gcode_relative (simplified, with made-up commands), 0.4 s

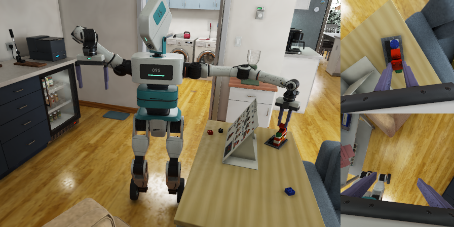R 407 -303 394, 0 0 -100, 0 -100 0, 128. L 226 797 138, 0 0 -100, 63 78 0, 31. Base. Camera 1628 164 812, -91 -4 -41, -6 100 3

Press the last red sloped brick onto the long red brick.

T2 G91 G1 X0.1 Y-0.4 Z-23.2 A0.0 B0.0 C0.0 S0.0
